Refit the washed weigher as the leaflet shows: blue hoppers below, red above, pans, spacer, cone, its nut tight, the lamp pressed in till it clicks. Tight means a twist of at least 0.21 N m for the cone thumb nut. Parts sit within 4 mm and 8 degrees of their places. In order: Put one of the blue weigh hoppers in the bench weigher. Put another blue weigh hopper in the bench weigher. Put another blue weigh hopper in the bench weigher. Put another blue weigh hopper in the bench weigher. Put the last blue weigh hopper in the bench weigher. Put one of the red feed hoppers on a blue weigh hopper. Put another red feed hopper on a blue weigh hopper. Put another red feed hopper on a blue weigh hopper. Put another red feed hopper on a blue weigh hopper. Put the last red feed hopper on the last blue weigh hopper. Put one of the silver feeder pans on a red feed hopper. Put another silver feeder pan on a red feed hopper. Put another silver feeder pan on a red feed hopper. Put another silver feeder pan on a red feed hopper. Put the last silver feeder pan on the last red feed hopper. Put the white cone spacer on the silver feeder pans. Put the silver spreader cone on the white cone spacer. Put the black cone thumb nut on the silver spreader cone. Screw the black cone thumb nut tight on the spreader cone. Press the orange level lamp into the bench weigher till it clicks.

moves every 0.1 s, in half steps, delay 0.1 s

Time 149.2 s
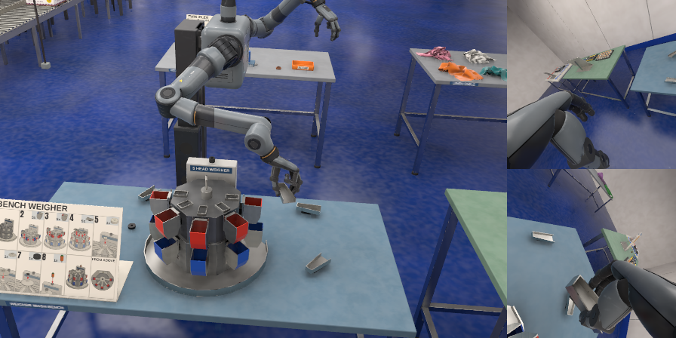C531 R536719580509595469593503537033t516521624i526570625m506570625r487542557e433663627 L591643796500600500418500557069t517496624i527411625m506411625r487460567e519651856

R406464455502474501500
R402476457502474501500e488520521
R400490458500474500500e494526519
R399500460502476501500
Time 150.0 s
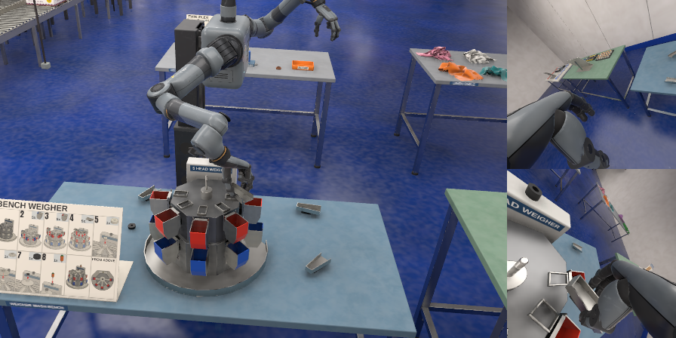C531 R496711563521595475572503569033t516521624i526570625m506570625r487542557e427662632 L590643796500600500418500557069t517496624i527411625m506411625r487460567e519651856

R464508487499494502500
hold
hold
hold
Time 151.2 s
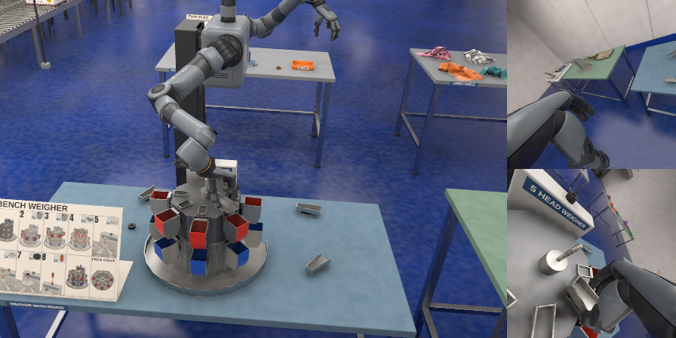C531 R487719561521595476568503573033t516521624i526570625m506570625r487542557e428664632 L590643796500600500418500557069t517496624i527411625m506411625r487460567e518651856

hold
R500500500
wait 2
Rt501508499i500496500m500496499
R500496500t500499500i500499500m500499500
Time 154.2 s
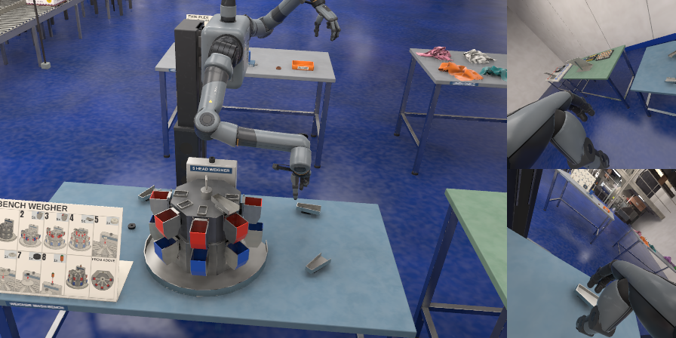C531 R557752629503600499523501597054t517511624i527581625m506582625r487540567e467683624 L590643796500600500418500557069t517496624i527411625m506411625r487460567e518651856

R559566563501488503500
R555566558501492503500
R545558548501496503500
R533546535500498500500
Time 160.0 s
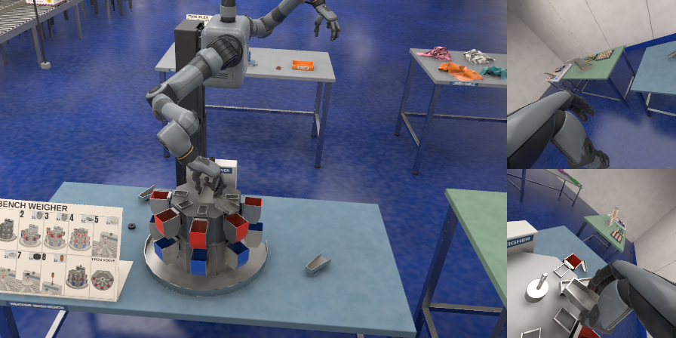C531 R473708555500600500600499504033t517521623i526570625m506570625r486543556e426665635 L590643796500600500418500557069t517496624i527411625m506411625r487460567e519651856

hold
R499502502
hold
hold
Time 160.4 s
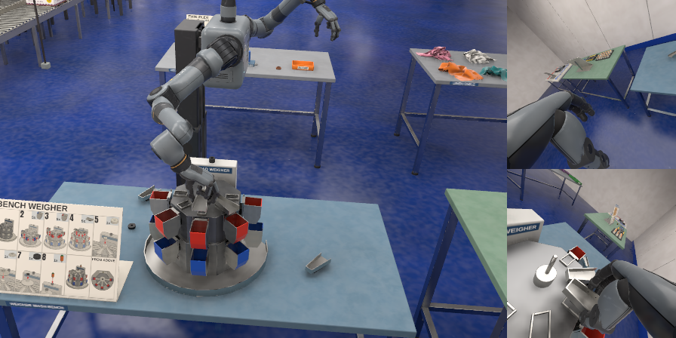C531 R469713554500600500600500504033t517521623i526570625m506570625r486543556e427667636 L590643795500600500418500557069t517496624i527411625m506411625r487460567e519651856

R501512503501500498500
R503526504502502497500
R503526504
R502518501
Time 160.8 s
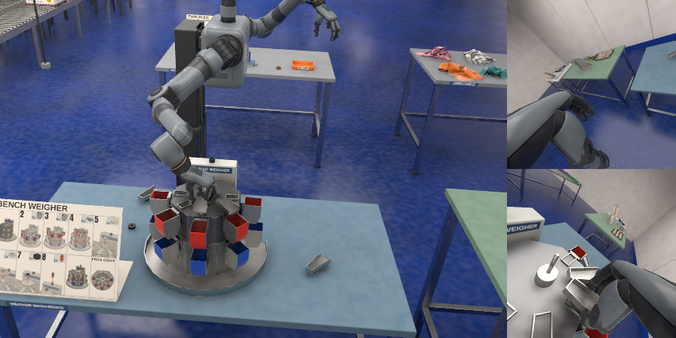C531 R470716554501600501600499503033t517521623i526570625m506570625r486543556e427668636 L590643796500600500418500557069t517496624i527411625m506411625r487460567e519651856

R500514500
R499512502
R499510502
R500506500
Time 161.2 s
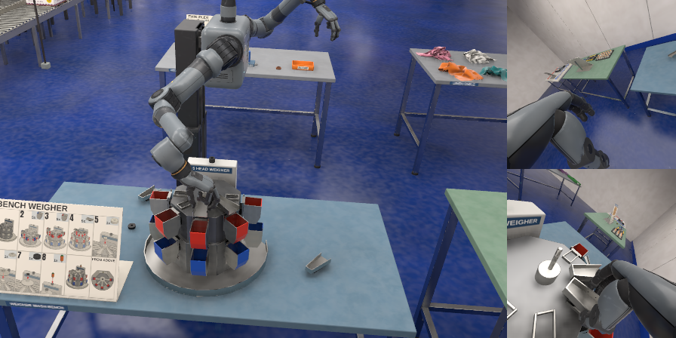C531 R470720555501600501600499503033t517521623i526570625m506570625r486543556e428669636 L590643796500600500418500557069t517496624i527411625m506411625r487460567e519651856

hold
R500500500
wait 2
Rt501508499i500496499m500496499
R500496500t499500500i500499500m500499500
R500490500t500499500i500501500m500501500
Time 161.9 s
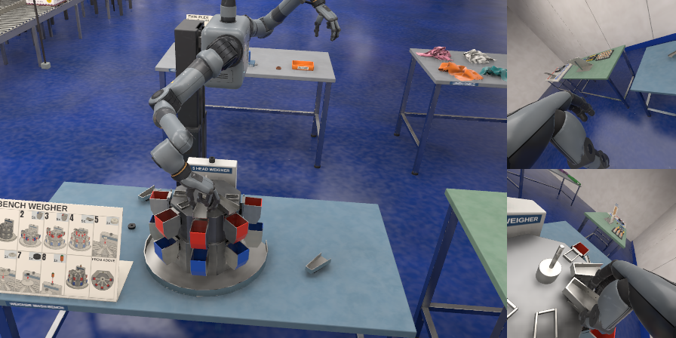C531 R470721555501600501600499503033t517521623i526570625m506570625r486543556e428670636 L590643796500600500418500557069t517496624i527411625m506411625r487460567e519651856

R500484500t500499500i500502500m500502500
R500472500t500499500i500503500m500503500
R504458500t500498500i500503500m500503500
R529444498500504500500t500492500i501509500m500509500r500498504
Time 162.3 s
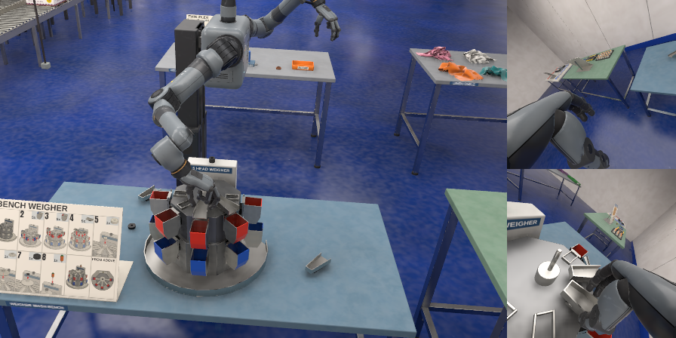C531 R470718554501600501600499503037t517519624i526572625m506572625r486543556e427669636 L590643796500600500418500557069t517496624i527411625m506411625r487460567e519651856

R557436495500510500500t500493500i501509500m500509500r500497506
R576430494499516502500r500498507e501480487
R581430494499522502500r500499506
R584432496500524500500r500500505
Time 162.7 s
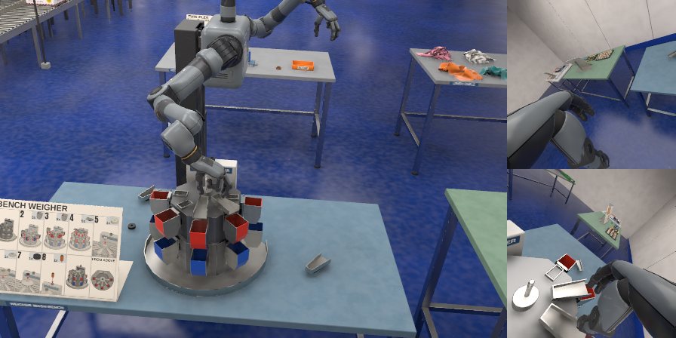C531 R480704554501600500600499496053t516512624i527581625m506581625r487540562e427665634 L590643796500600500418500557069t517496624i527411625m506411625r487460567e519651856

R585436499501526498500
R590440499498528499500
R593444501498528499500
R597454506500528500500
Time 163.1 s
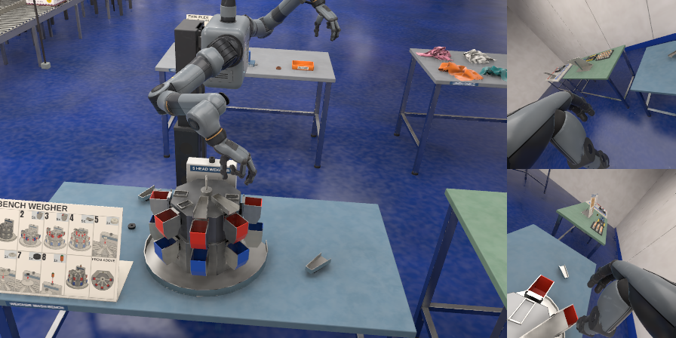C531 R499690553501600500597499477054t516511624i527582625m506582625r487540566e430662630 L590643796500600500418500557069t517496624i527411625m506411625r487460567e519651856

R603464509500530500500e526478469
R602484513498530499500e527480472
R602502518498530499500
R600522521500530500500
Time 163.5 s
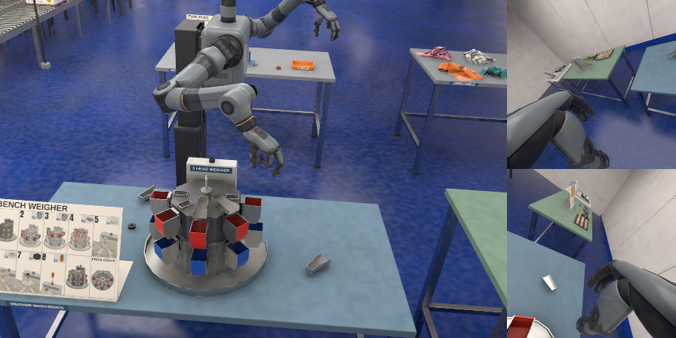C531 R518682554500600500591500459054t516511624i527582625m506582625r487540566e435658623 L590643796500600500418500557069t517496624i527411625m506411625r487460567e519651856

R598536525500530500500
R594548525498528499500
R591556525498526499500
R587564525500526500500
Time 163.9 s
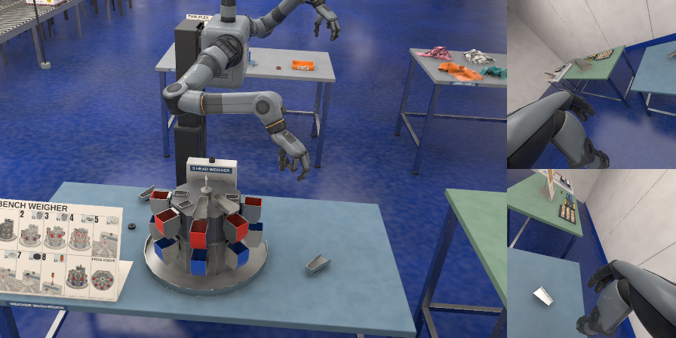C531 R542689560500600500578500438055t516511624i527582625m506582625r487540566e444657618 L590643796500600500418500557069t517496624i527411625m506411625r487460567e518651856

R583570523500524500500e560504478
R577576522498518499500
R572580519498512499500
R564588517
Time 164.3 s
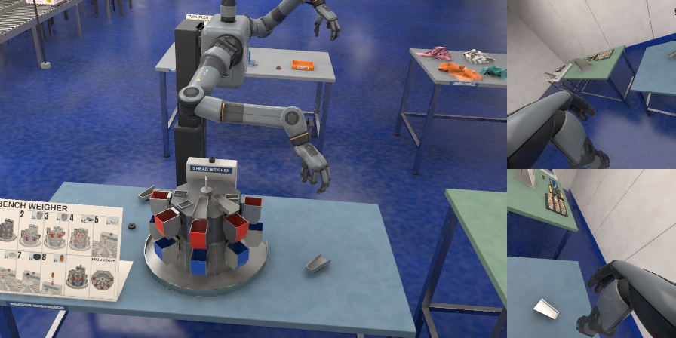C531 R560703565500600500567500426055t516511624i527582625m506582625r487540566e457658613 L591643796500600500418500557069t517496624i527411625m506411625r487460567e518651856

R554594514500502500500
R541602509
R530608503
R519610499
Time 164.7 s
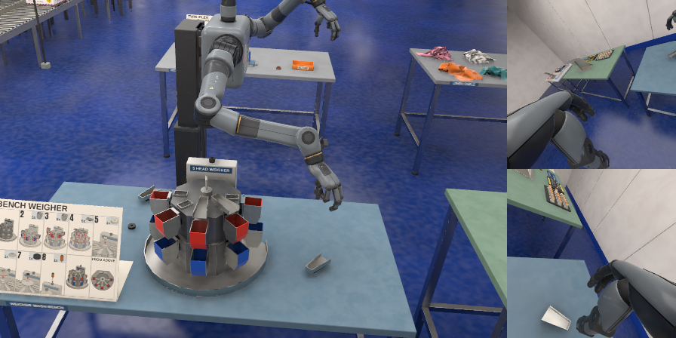C531 R572722567499600500564501423055t516511624i527582625m506582625r487540566e469667614 L591643796500600500418500557069t517496624i527411625m506411625r487460567e518651856

R509612496
R499612493e528544524
R492612489e529540525
R487610486e532540529
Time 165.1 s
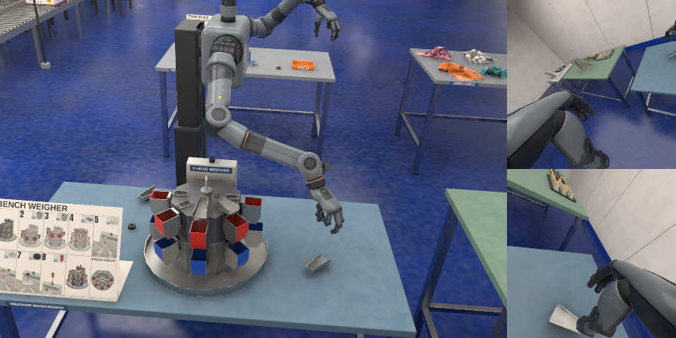C531 R575745566500600501564501424055t516511624i527582625m506582625r487540566e477677619 L590643796500600500418500557069t517496624i527411625m506411625r487460567e518651856

R484602487e535538531
R483590489e535532528
R487570490
R491540495
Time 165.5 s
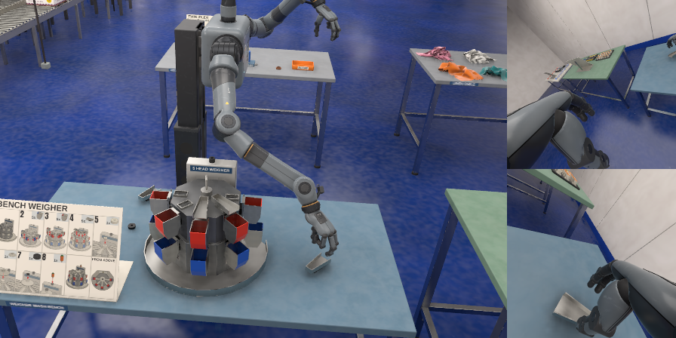C531 R573766563500600501564501423055t516511624i527582625m506582625r487540566e485684624 L591643796500600500418500557069t517496624i527411625m506411625r487460567e518651856

hold
hold
hold
hold
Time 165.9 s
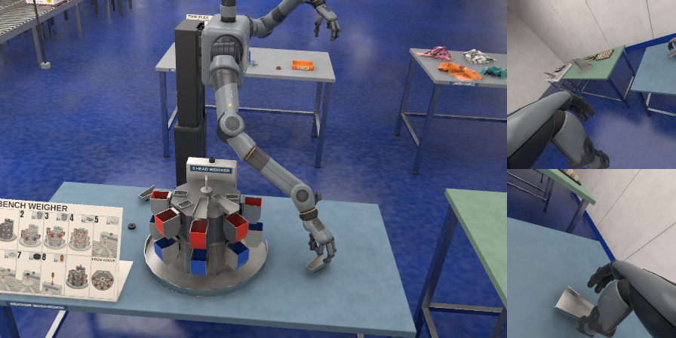C531 R572771562500600500564500424055t516511624i527582625m506582625r487540566e487686626 L591643796500600500418500557069t517496624i527411625m506411625r487460567e518651856

hold
R498502499
R498502499
hold
hold
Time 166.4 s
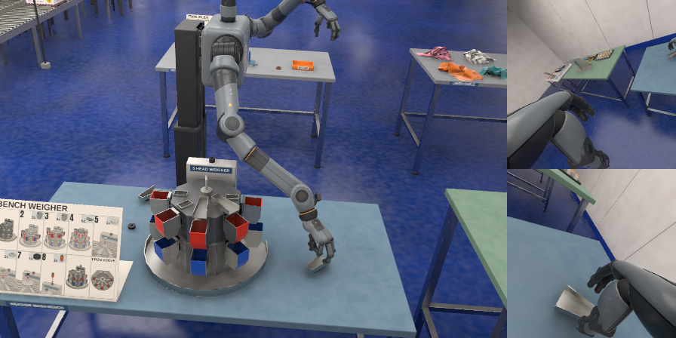C531 R571772562500600500564500423055t516511624i527582625m506582625r487540566e487686626 L590643796500600500418500557069t517496624i527411625m506411625r487460567e518651856

R501518498
R501538498498502499500
R501540498
R500534500
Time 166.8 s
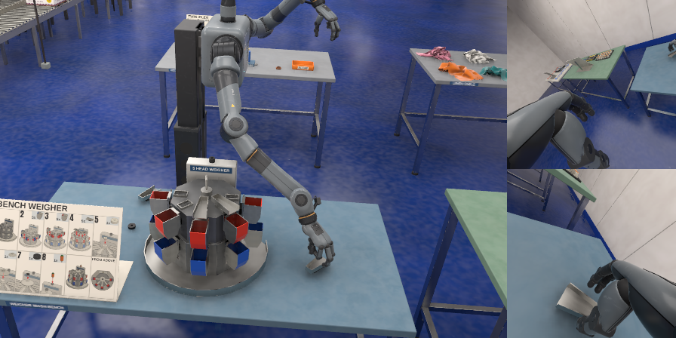C531 R571776562500600500564500423055t516511624i527582625m506582625r487540566e491687628 L590643796500600500418500557069t517496624i527411625m506411625r487460567e518651856

R500524500
R500516500
hold
hold
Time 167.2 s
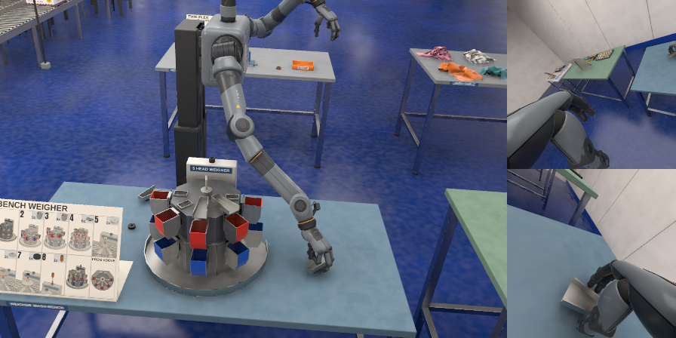C531 R571782562500600500564500423055t516511624i527582625m506582625r487540566e496689631 L590643796500600500418500557069t517496624i527411625m506411625r487460567e518651856

hold
Rt500503500i500497500m500497500
Rt500509500i499492500m500491500
Rt500512500i499488500m500487500
Rt500511500i499488500m500487500
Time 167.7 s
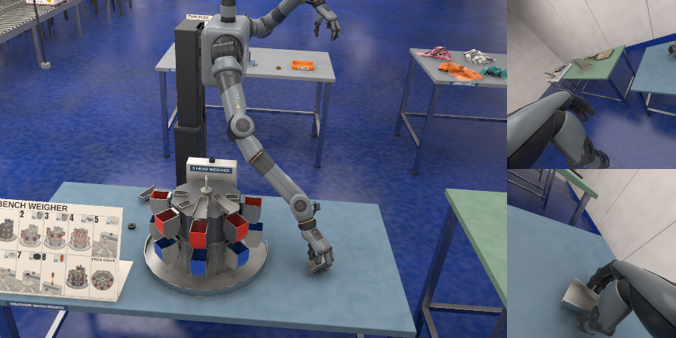C531 R572782562500600500564500423049t516514624i526579625m506579625r487540566e497689631 L590643796500600500418500557069t517496624i527411625m506411625r487460567e518651856

Rt500510500i499489500
Rt501501500i500498500m500498499
Rt501507498i500497499m500497498r500500499
Rt502513497i500495498m500494497r500500497
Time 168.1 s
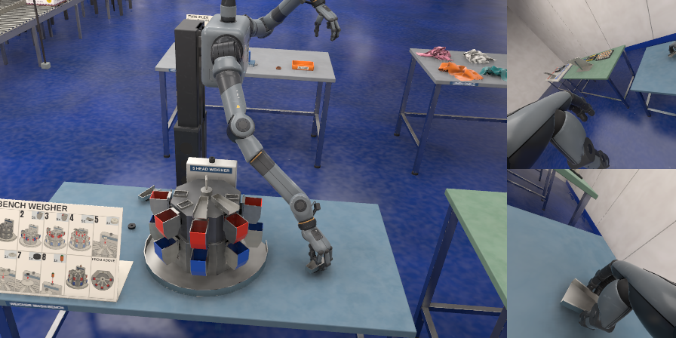C531 R572781562500600499564499423035t516519624i526570626m506570626r487540566e497689631 L590643796500600500418500557069t517496624i527411625m506411625r487460567e518651856

R499498502t501515496i500494498
R500484500t501516497i499491498m500491498r500500497
R500466500500502500500r500500497
R497438501500510500500
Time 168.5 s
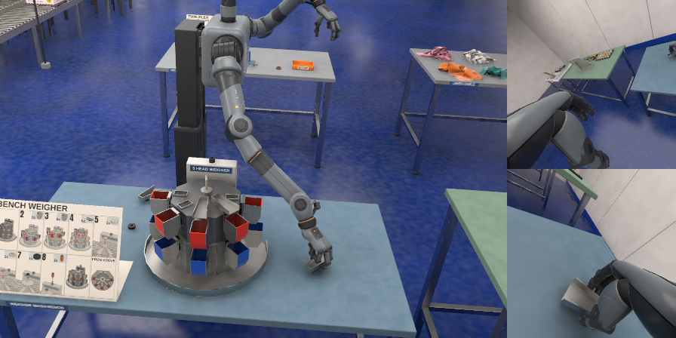C531 R572779562500600499563499423033t517521623i526571625m506570625r487540563e495689631 L591643796500600500418500557069t517496624i527411625m506411625r487460567e518651856

R492412502500520500500m500492497r500500497
R484396505500528500500
R475392509500532500500r500500497e434474475
R462394511500536500500e435472477
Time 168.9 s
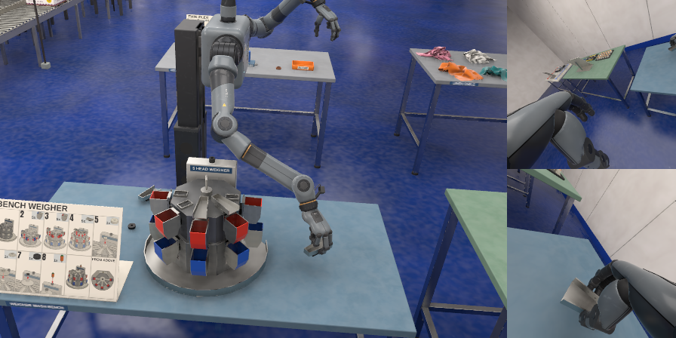C531 R569761563500600499550499414033t517520624i526570625m506569625r487541560e482686626 L590643796500600500418500557069t517496624i527411625m506411625r487460567e519651856

R450398516502538501500
R438406521502540501500r500501498
R431412521502540501500
R424420522502538501500
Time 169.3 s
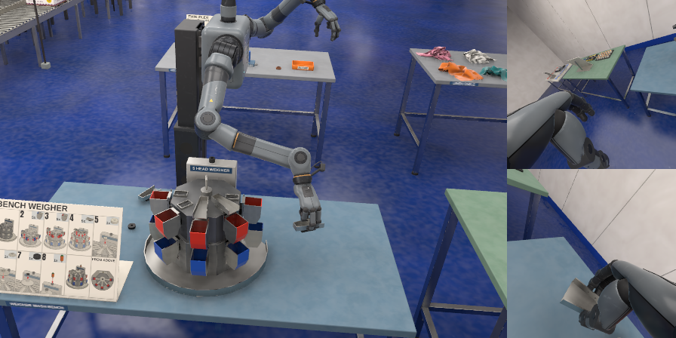C531 R558740566501600499524499403033t517520624i526570625m506569625r487541557e467681623 L591643796500600500418500557069t517496624i527411625m506411625r487460567e518651856

R419420522501538503500r500502499
R417426518501536503500
R413428516502534501500e446488511
R410434514502528501500e441484515
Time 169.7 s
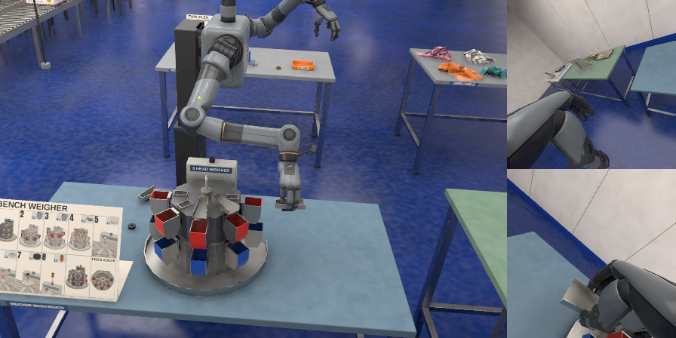C531 R540723571501600499498499400033t517520624i526570625m506569625r486543556e455679625 L591643796500600500418500557069t517496624i527411625m506411625r487460567e518651856

R404440513501518503500
R396456513501510503500
R389472514
R389490514e413480562
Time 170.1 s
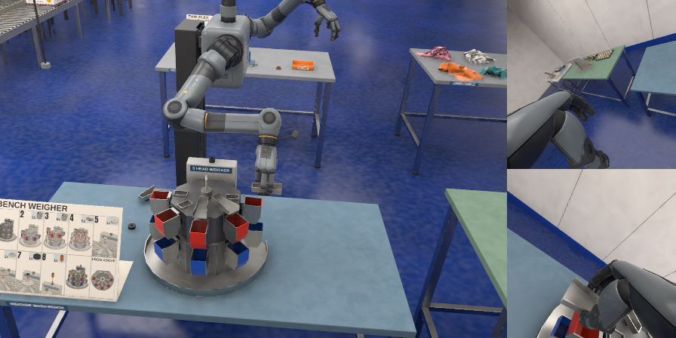C531 R519712574501600499486499401033t517520624i526570625m506569625r486543556e440676631 L591643796500600500418500557069t517496624i527411625m506411625r487460567e518651856

R392502513e417476566
R409510511e438490566
R432512511e466514566
R462508506e487518543
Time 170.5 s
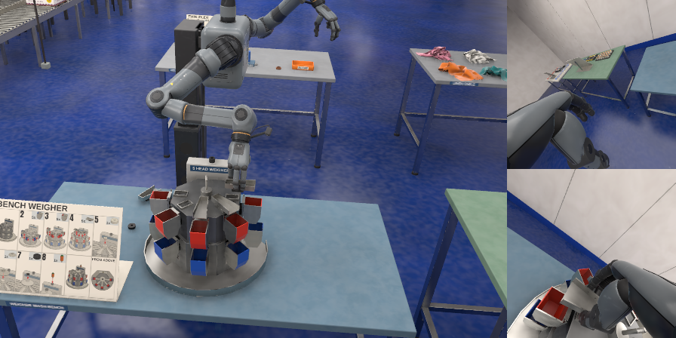C531 R498712577500600499486500401033t517520624i526570625m506569625r486543556e423673645 L590643796500600500418500557069t517496624i527411625m506411625r487460567e519651856

hold
hold
hold
R501516498502496501500
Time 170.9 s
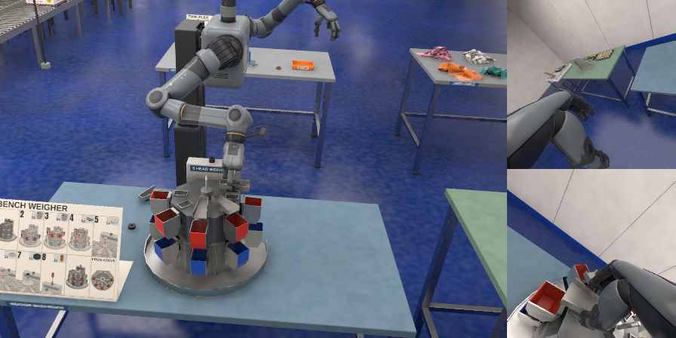C531 R495713577500600500486500401033t517520624i526570625m506569625r486543556e422675651 L591643796500600500418500557069t517496624i527411625m506411625r487460567e519651856

R501530498503494504500
R500528500
R502518501
R500516500
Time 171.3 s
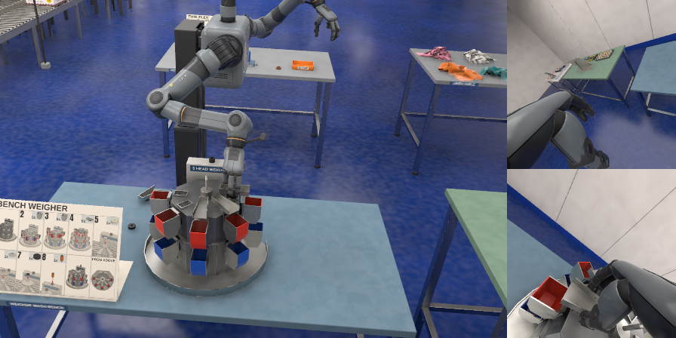C531 R495718577498600501489501401033t517520624i526570625m506569625r486543556e422676651 L590643796500600500418500557069t517496624i527411625m506411625r487460567e519651856

R500514500
R500510500
R500506500
hold
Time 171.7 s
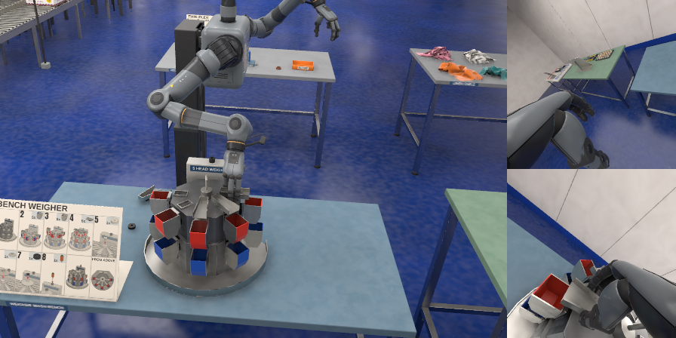C531 R496721577498600501488501401033t517520624i526570625m506569625r486543556e422677651 L590643796500600500418500557069t517496624i527411625m506411625r487460567e519651856

hold
Rt500512498i500494499m500495499
R500498500t500504500i500498500m500498500
R500492500t500499500i500501500m500501500
R500486500t500499500i500501500
R500472500t500499500i500502500m500502500
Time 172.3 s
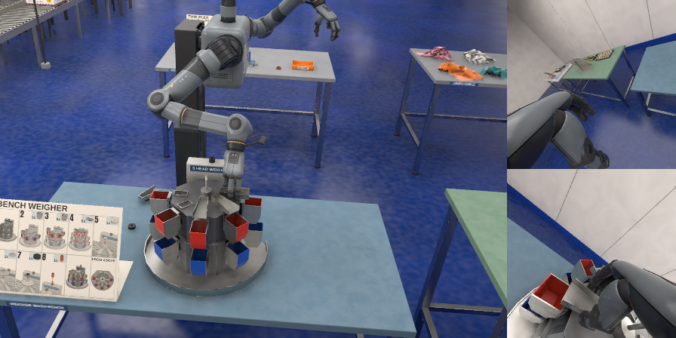C531 R496721577498600501488501401034t516519624i526570625m506570625r486543556e422677651 L590643796500600500418500557069t517496624i527411625m506411625r487460567e519651856

R504456500500498500500t500498500i500502500m500502500e497486489
R517438498500494500500t500495500i501507500m500507500r500499502e503482474
R535428494500488500500t501492500i501510500m500511500r500498506e512486461
R559432492500480500500t501495500r500497506e527490447
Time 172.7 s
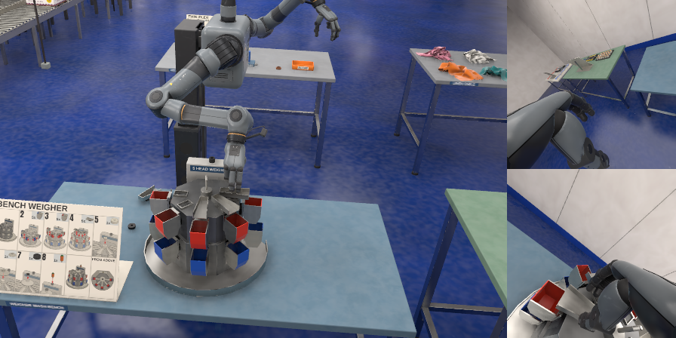C531 R496713577498600501489500401038t516517624i526573625m506572625r486543556e422674649 L590643796500600500418500557069t517496624i527411625m506411625r487460567e518651856

R578442491500476500500r500498507e538490439
R587454491500476500500r500499505e548490438
R587466491501476498500r500500504e551490441
R576478494501482498500
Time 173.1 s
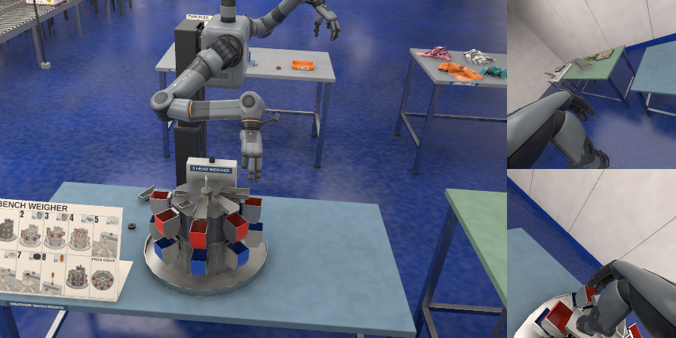C531 R510699575498600500504500400054t517512624i527582625m506582625r487540563e430672636 L590643796500600500418500557069t517496624i527411625m506411625r487460567e518651856

R560488499500488500500
R532494500
hold
hold
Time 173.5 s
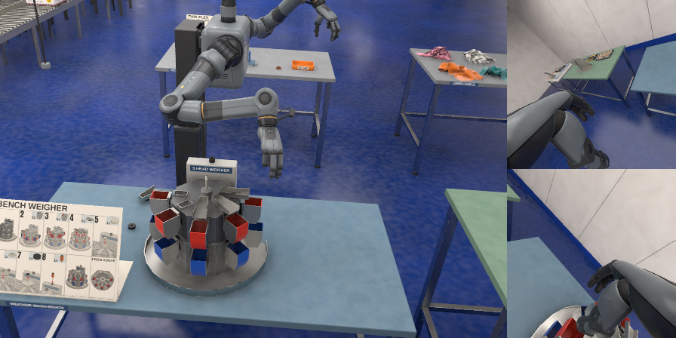C531 R525695574498600500516501401054t517512624i527582625m506582625r487540566e438671628 L591643796500600500418500557069t517496624i527411625m506411625r487460567e519651856

hold
R500500500
hold
B495500499
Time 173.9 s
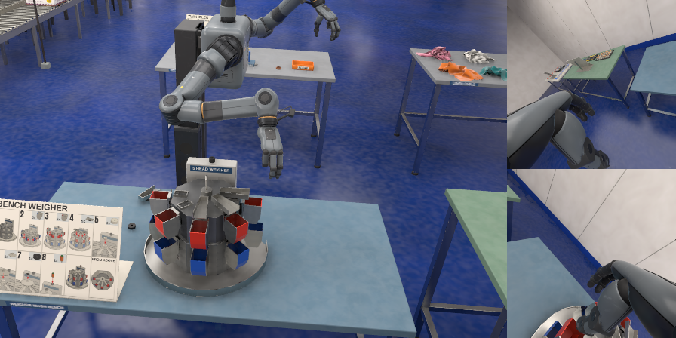C531 R525695574498600500516500401054t517512624i527582625m506582625r487540566e438671628 L590643796500600500418500557069t517496624i527411625m506411625r487460567e519651856

B486500498
B476500496
B467500494
B459500491
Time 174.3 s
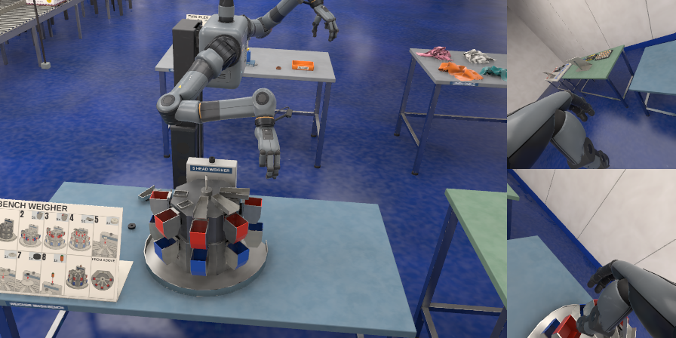C531 R521695575498600500516501401054t517512624i527582625m506582625r487540566e433671629 L587643796499600500418499557069t517496624i527411625m506411625r487460567e513651856

B450501490
B444501490
B438501491
B434501491
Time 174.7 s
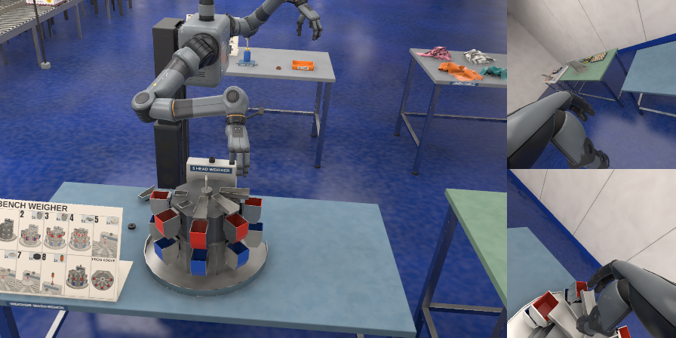C531 R495695575498600500513501401054t517512624i527582625m506582625r487540566e409671632 L567643795500600500420500560069t517496624i527411625m506411625r487460567e496651857

B432501490
B431501491
B431501491
B434501491
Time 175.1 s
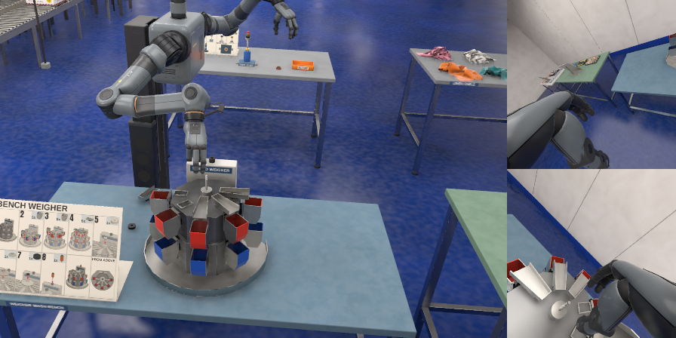C531 R465695577498600500511500401054t517512624i527582625m506582625r487540566e377671637 L542643795500600500421500562069t517496624i527411625m506411625r487460567e470651859

B435501491
B440500493
B446500493
B454500493
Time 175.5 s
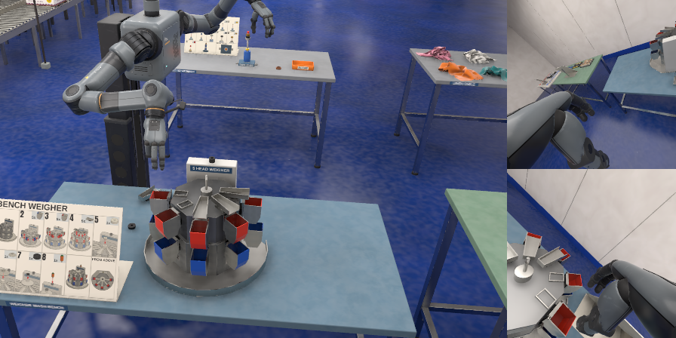C531 R429695581499600500508500400054t517512624i527582625m506582625r487540566e347671642 L512643796500600500423500564069t517496624i527411625m506411625r487460567e446651862

R504502500 B462500493
B471500496
B480500497
B490500498
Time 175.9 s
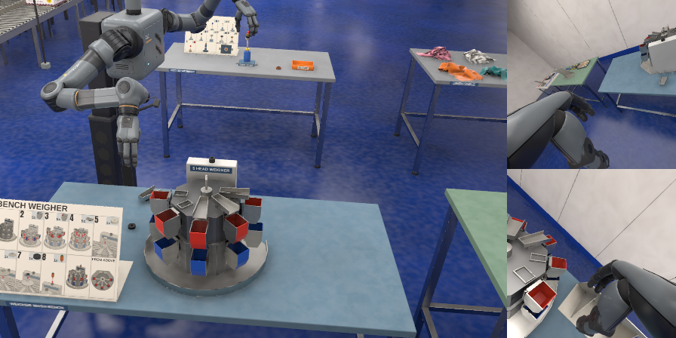C531 R409695584499600500506500400054t517512624i527582625m506582625r487540566e328671646 L496642797500600500424500565069t517496624i527411625m506411625r487460567e431651864

hold
hold
hold
hold
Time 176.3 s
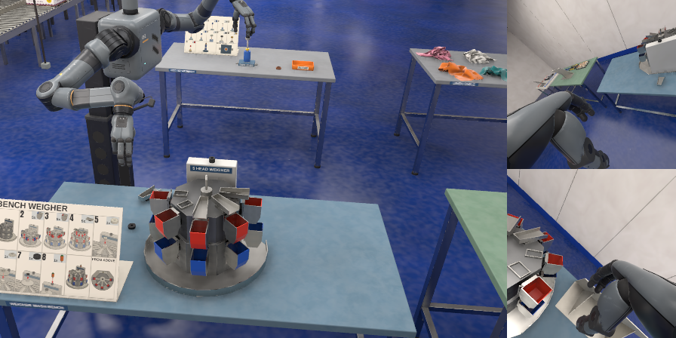C531 R406695584499600500506500400054t517512624i527582625m506582625r487540566e325671647 L494643797500600500425500566069t517496624i527411625m506411625r487460567e429651864

hold
hold
hold
hold
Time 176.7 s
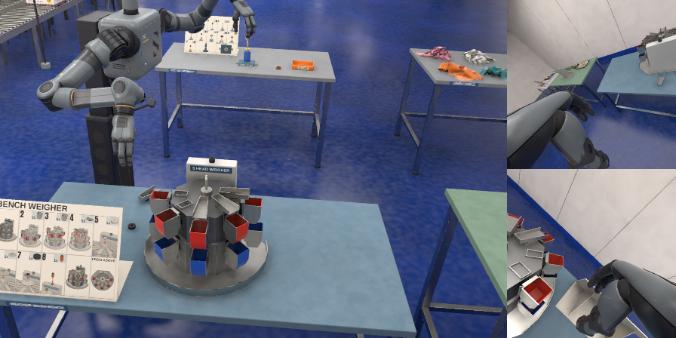C531 R406695584499600500506500400054t517512624i527582625m506582625r487540566e325671647 L494643797500600500425500566069t517496624i527411625m506411625r487460567e429651864

hold
R501504503
R507518518500496500500
R516538535500490500500
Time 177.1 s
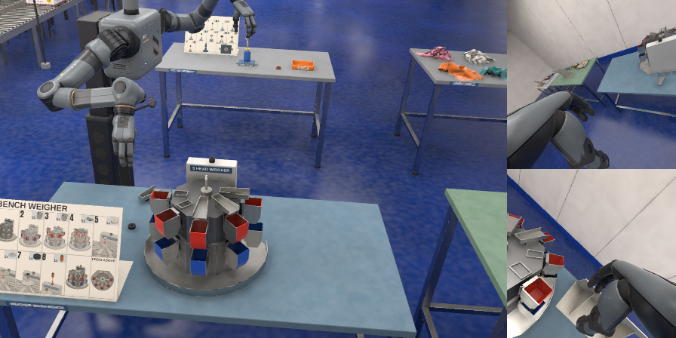C531 R407696584498600500506501400054t517512624i527582625m506582625r487540566e326671647 L495643797500600500424500566069t517496624i527411625m506411625r487460567e429651864

R526558552500482500500
R532568563500476500500
R533574571501472498500e481504524
R532574572501468498500e482502523
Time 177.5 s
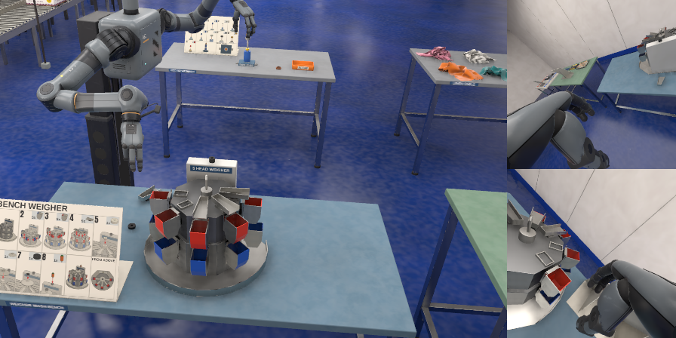C531 R412707594498600500518500402054t517512624i527582625m506582625r487540566e323673651 L494643797500600500424500566069t517496624i527411625m506411625r487460567e429651864

R531574576501466498500e485502520
R530572578501466498500e488504517
R531568581501464498500e492504514
R534562584501464498500e498506510
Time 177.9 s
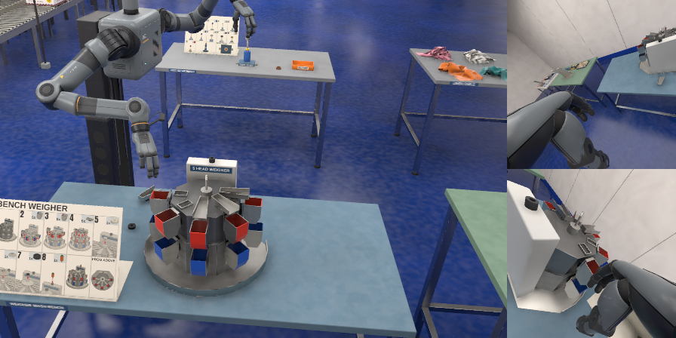C531 R419723611498600500542500409054t517512624i527582625m506582625r487540566e320674655 L494643797500600500425500566069t517496624i527411625m506411625r487460567e429651864

R541558587501462498500e508510501
R546556585501462498500
R552554581503462499500
R558552577503462499500
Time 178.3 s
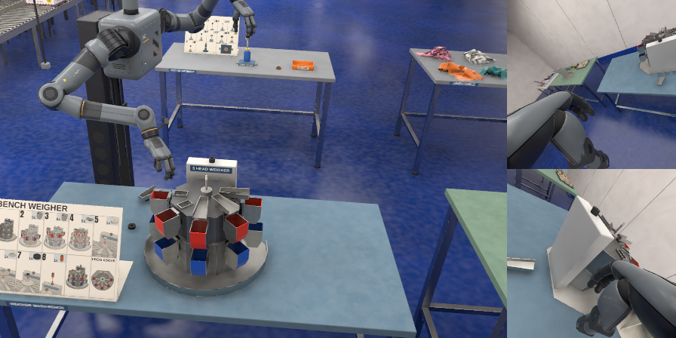C531 R427736629499600499565500424054t517512624i527582625m506582625r487540566e322676655 L494643797500600500425500566069t517496624i527411625m506411625r487460567e429651864

R565554567501462498500
R573556557501462498500
R583560544502462501500
R590560529502464501500e585528469
